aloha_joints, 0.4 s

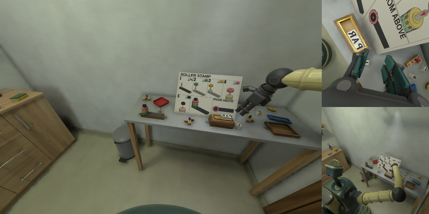R joints 163 58 14 112 -67 -57 -11, 686 -458 928, 30 8 -95, 61 -78 12, 46. Torso joints 451. Camera 137 5 1316, 81 5 -58, 6 -100 0
[2.851, 1.008, 0.238, 1.952, -1.165, -0.988, -0.189, 0.41, 0.451]

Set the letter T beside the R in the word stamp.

[2.839, 0.938, 0.127, 1.836, -1.254, -0.908, 0.213, 0.44, 0.450]
